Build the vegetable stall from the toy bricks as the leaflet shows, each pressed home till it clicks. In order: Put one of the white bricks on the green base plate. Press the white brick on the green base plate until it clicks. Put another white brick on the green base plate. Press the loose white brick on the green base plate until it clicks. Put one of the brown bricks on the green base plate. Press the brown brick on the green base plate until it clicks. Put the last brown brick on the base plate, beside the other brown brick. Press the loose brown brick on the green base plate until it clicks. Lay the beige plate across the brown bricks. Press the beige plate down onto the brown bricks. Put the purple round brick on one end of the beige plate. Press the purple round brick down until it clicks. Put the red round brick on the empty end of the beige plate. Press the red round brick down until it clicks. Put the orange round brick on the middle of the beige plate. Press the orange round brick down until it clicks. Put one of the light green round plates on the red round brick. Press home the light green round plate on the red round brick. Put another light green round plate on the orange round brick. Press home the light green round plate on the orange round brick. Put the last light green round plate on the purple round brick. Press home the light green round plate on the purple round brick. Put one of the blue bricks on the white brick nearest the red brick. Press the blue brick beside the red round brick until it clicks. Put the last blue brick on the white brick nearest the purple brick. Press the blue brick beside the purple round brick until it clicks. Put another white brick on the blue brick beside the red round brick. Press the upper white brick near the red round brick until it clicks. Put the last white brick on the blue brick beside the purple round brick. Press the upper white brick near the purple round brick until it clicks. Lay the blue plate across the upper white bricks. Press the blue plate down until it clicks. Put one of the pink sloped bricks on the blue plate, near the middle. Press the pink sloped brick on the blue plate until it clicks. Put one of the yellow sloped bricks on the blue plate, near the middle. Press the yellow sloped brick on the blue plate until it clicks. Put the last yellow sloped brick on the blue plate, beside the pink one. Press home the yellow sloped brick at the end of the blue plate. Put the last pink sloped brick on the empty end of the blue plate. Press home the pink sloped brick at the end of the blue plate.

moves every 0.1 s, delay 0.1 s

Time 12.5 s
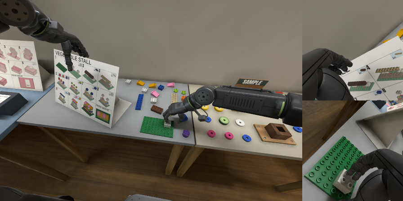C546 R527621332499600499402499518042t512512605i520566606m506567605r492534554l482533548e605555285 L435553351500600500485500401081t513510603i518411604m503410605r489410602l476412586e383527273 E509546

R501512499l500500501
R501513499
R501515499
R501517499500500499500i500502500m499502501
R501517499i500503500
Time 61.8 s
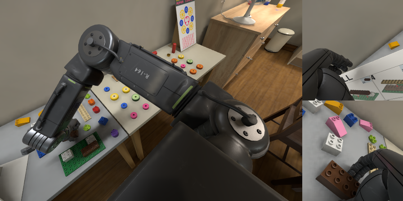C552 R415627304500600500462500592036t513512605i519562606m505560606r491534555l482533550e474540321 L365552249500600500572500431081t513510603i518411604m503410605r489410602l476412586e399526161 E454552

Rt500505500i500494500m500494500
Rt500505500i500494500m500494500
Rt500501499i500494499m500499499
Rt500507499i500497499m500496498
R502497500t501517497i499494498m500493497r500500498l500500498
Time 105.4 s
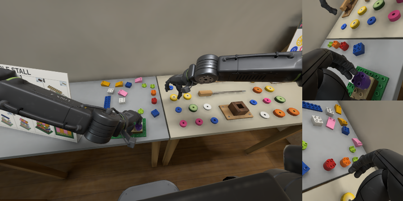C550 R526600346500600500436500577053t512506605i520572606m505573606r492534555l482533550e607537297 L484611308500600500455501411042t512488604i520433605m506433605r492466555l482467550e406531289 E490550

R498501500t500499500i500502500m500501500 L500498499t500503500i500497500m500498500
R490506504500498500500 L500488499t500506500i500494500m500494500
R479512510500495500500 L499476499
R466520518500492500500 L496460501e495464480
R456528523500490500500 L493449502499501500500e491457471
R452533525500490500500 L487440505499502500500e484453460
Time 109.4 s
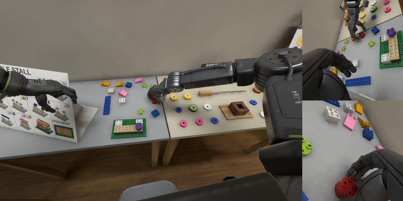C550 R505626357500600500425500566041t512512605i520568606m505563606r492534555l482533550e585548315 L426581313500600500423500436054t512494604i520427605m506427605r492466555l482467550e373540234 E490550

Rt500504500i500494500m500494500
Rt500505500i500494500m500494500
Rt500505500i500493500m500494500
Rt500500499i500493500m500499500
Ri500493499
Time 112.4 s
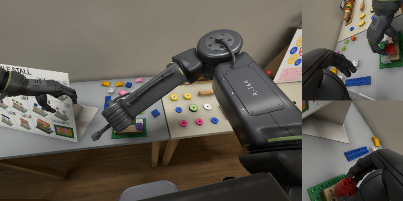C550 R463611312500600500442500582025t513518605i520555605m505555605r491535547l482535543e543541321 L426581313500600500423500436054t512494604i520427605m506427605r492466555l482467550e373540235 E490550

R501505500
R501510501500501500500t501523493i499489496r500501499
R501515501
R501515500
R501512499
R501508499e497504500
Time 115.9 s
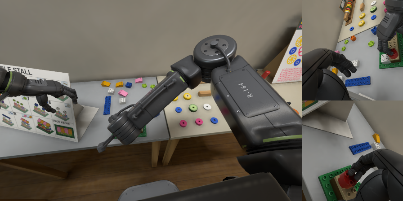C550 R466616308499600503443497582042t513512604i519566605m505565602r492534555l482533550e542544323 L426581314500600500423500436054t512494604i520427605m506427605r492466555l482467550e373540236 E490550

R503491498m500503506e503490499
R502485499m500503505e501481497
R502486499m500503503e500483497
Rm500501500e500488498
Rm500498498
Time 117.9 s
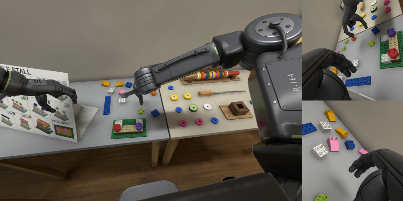C550 R490604348500600500472500596056t513505604i520574605m506574605r492534555l482533550e568533319 L426581313500600500423500436054t512494604i520427605m506427605r492466555l482467550e373540234 E490550

R539506564501515500500e514509499
R537513562500514500500
R531524551500512500500
R523533539501509500500
R515536523501506499500
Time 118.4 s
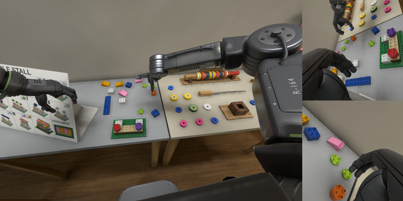C550 R503611370500600499490501600056t513505604i520574605m506574605r492534555l482533550e571539319 L426581313500600500423500436054t512494604i520427605m506427605r492466555l482467550e373540234 E490550

R508532511
R503522503
hold
hold
hold
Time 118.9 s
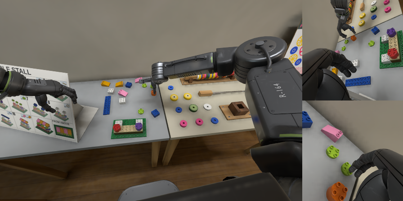C550 R505619373500600500493500600056t513505604i520574605m506574605r492534555l482533550e570544320 L426581313500600500423500436054t512494604i520427605m506427605r492466555l482467550e373540234 E490550

hold
hold
R500507499t500507500i499494500m500495500e496502501
R500514498e497506501
R501519498i500494500m500495500e495509502
R501520499t500505500i500495500m500495500
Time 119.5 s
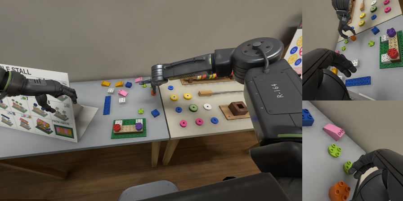C550 R505623373500600500493500600045t513511604i520568605m506569605r492534555l482533550e569545321 L426581313500600500423500436054t512494604i520427605m506427605r492466555l482467550e373540234 E490550

R501515499t500504500i500495500m500495500
R500509499t500504500i500495500m500495500
R501504499t500504500i500495500m500495500
Rt500504500i500496500m500495500
Ri500496500m500495500
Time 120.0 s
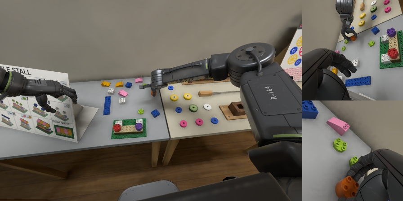C550 R505627373500600500493500600032t513516604i520561605m505561605r492534555l482533550e568548321 L426581313500600500423500436054t512494604i520427605m506427605r492466555l482467550e373540234 E490550

Rt500504500i500496500m500495500
Ri500496500m500495500
Rt500499500i500496500m499500500
Rt500507499m500497499r500500499
Rt501517496i499494498m500493497r500500497l501500498
R501498499t502521495i499493498m500491497
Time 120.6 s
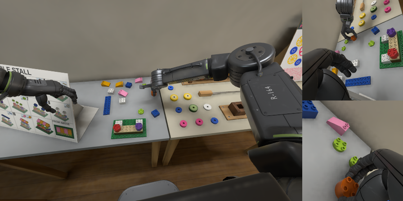C550 R505627373500600500493500600027t513518604i520557606m505558605r492534555l482533550e568548321 L426581313500600500423500436054t512494604i520427605m506427605r492466555l482467550e373540234 E490550

R500487499t501515496i499494498m500493497
R500472498t501516496i499492498m499491497r500500498l500500498
R497456492r500500498e506476496
R493446483t501517496i499491498r500500498l500500498e506468494
R485447467t502518495m500491497r500500498l500500498e502467494
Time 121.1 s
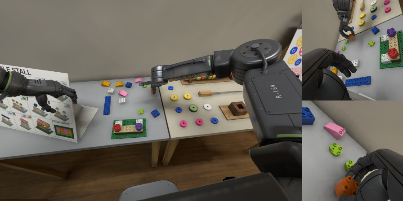C550 R504620373500600500493500600025t513519604i520557605m505557605r492534552l482533547e569544320 L426581313500600500423500436054t512494604i520427605m506427605r492466555l482467550e373540234 E490550

R477455450t502521494i499490497m500490496r500500498e496470495
R470470436t502522493i498489497m500489496r500500498l500501498e488475497
R466483428r500501498e477480500
R463493424e461471498
R462498422l500501499e448464495
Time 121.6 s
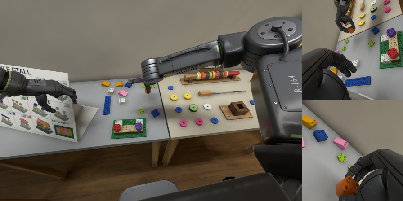C550 R494604352500600500493500600025t513520604i520557605m505557605r492534548l482534544e564531319 L426581313500600500423500436054t512494604i520427605m506427605r492466555l482467550e373540235 E490550

R463500421e437459489
R465502422r500501499e436470488
R468507428e436478486
R473513437e440488486
R481519455e451498490
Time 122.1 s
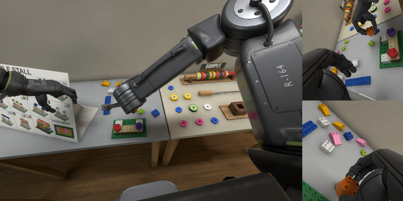C550 R481604325500600501493499600025t513520604i520557605m505557605r492535547l482535543e545520316 L426581313500600500423500436054t512494604i520427605m506427605r492466555l482467550e373540235 E490550

R489522472e466507495
R495518486
hold
hold
R501501498500500501500
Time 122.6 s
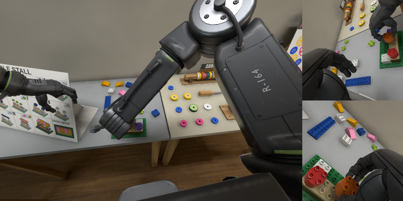C550 R475611314501600500493500600025t513520604i520557605m505557605r492536547l482535543e532521313 L426581313500600500423500436054t512494604i520427605m506427605r492466555l482467550e373540235 E490550

hold
R501499499
R501500499
R501504499500501501500
R501510498500502501500e499515506
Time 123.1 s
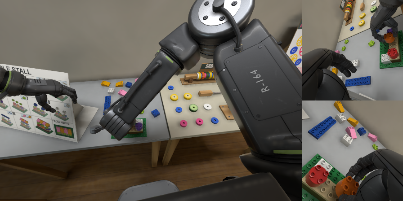C550 R475612313500600500493500600025t513520604i520557605m505557605r492536547l482535543e532521313 L426581313500600500423500436054t512494604i520427605m506427605r492466555l482467550e373540235 E490550

R501514498e500521509
R501516499e499523509
R501513499e500517507
R501509500
R501505499
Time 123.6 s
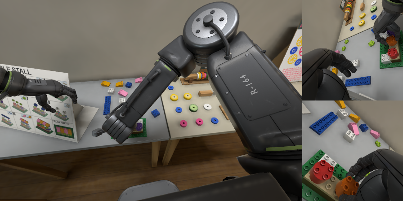C550 R475617313499600500495500600025t513520604i520557605m505557605r492536547l482535543e532528316 L426581313500600500423500436054t512494604i520427605m506427605r492466555l482467550e373540235 E490550

R501504499
R501504499
R501504499
hold
hold
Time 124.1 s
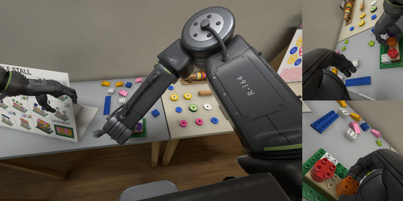C550 R475618313499600500495500600025t513520604i520557605m505557605r492536547l482535543e531529317 L426581313500600500423500436054t512494604i520427605m506427605r492466555l482467550e373540235 E490550

hold
Rt501511498i499494499m500494499
R501501500t500501500i500500501m500500501
Rt500499500i500501500m500501500
R501499499t500499500i500502500m500502500
R501493499t500499499i500502499m500502499
R501485498t500498500i500503500m500503500e501485495
R501480495t500493500i500507500m500507500r500500502l500499502e500480493
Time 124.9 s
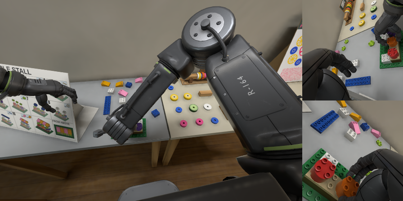C550 R475617313499600500495500600031t513517604i520560605m505560605r492536547l482535543e532528316 L426581313500600500423500436054t512494604i520427605m506427605r492466555l482467550e373540235 E490550

R501478491t500494500r500499503
R502484485t500496500m501505500r500498504l501498505e500492497
R502492481t500499500r500499505l500499502e497501499
R502501483l501498503e496509502
R502507487r500500503l501499502e495513503
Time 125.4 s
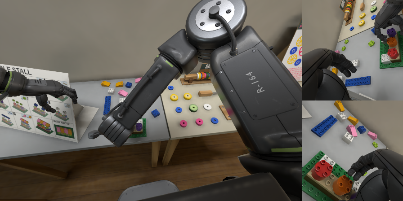C550 R475612308499600500495500600042t513511604i520566605m505567605r492534553l482533547e531525315 L426581313500600500423500436054t512494604i520427605m506427605r492466555l482467550e373540235 E490550

R501510492e496515504
R501511496r500500502l500500501
R501512499l500500501
R501512500
R501514499
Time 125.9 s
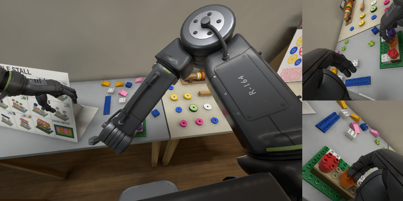C550 R475615307499600501495499600042t513512604i520566605m505566605r492534555l482532549e530529316 L426581313500600500423500436054t512494604i520427605m506427605r492466555l482467550e373540235 E490550

R501514499l500501501
R501514500
R501512500i501503500m500502502
R501506500m500502503
R501498499i501504501m500503503
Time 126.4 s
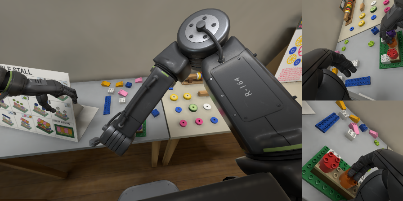C550 R475616307499600503495497600041t513512604i519564605m505565603r492534556l482533550e528530317 L426581314500600500423500436054t512494604i520427605m506427605r492466555l482467550e373540236 E490550

R501490499497500499500m500503504
R502484499497500499500i501504501m500504503e508485498
R502484499
Ri500499500m500500499
Rm500498498
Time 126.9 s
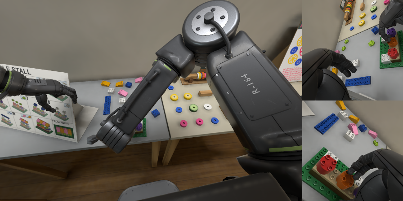C550 R476612306500600500495500600044t513511604i520568606m505569607r492534556l482533550e531526315 L426581313500600500423500436054t512494604i520427605m506427605r492466555l482467550e373540235 E490550

hold
hold
R501491500t500497500i500503500m500503500
R501484500t500493500i500506499m500507500e502484494
R501480499t500494500e502477490
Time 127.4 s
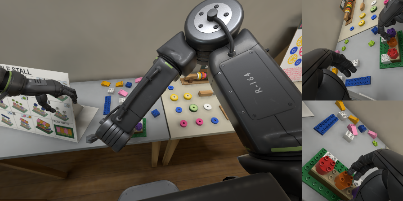C550 R476610306500600500495500600048t513509604i520570606m505569605r492534556l482533550e531524315 L426581313500600500423500436054t512494604i520427605m506427605r492466555l482467550e373540235 E490550

R501481499i500504500e501476489
R501487499
R501492499
hold
hold
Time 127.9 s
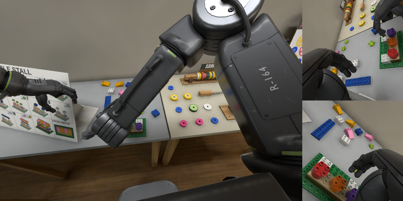C550 R476605306500600500495500600055t513505604i520574605m505573605r492534556l482533550e532518312 L426581313500600500423500436054t512494604i520427605m506427605r492466555l482467550e373540235 E490550

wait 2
Rt500498500i499502500m500496499
Rt500493500i497507500m499482492
Rt500488500i495512499m499469477
Rt500487499i494513498m500469466
Rt500490499m500482467
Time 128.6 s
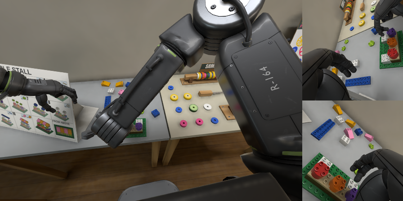C550 R476605306500600500495500600057t512496605i517583605m505548590r492534556l482533550e532518312 L426581313500600500423500436054t512494604i520427605m506427605r492466555l482467550e373540235 E490550

Ri498504499m500493481
Ri498501500m501498494
Ri499500500m501500497
hold
R501500501t500507501i500497501
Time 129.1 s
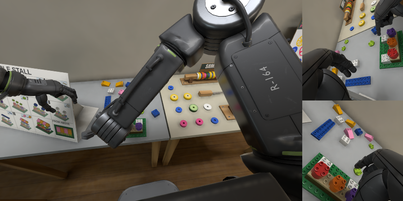C550 R476605306500600500495500600061t512489603i513589604m505537564r492534556l482533550e532518312 L426581313500600500423500436054t512494604i520427605m506427605r492466555l482467550e373540235 E490550

R505501511t500511499i500493501m500500499e503491496
R509503524t500514494i500489494e509489496
R514504539t500507495i500489491e519492501
R519506552t500503495e532505510
R523507562t500502495e539513514
